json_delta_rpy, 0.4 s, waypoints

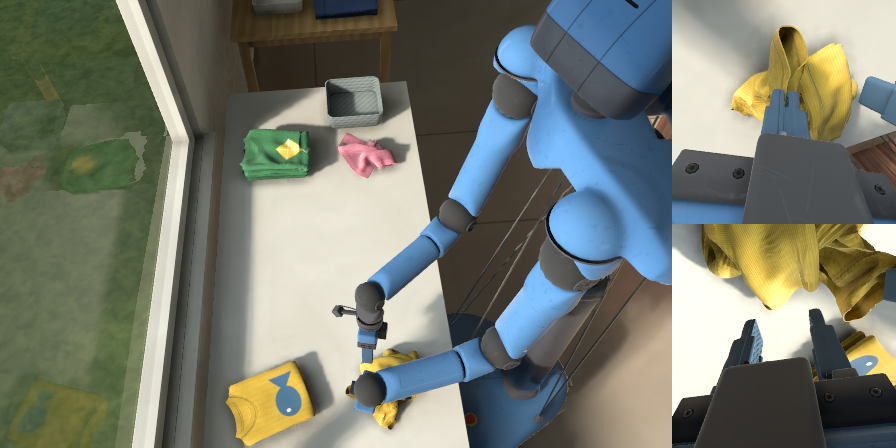R 442 122 130, 3 22 -97, 24 95 22, 47. L 456 239 129, 1 -29 -96, -32 -91 27, 2. Base. Camera 492 757 1676, 1 -56 -83, -100 5 -5

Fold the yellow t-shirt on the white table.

{"right": {"position": {"x": 5.6, "y": 23.9, "z": -14.0}, "rotation": {"roll": -0.7, "pitch": -0.6, "yaw": 10.0}, "grip": 0.47}, "left": {"position": {"x": -0.1, "y": 4.9, "z": 1.1}, "rotation": {"roll": -2.1, "pitch": 0.1, "yaw": -0.9}, "grip": 0.00}, "base": {"forward": 0.0, "left": -0.1, "turn_left": 0.0}}
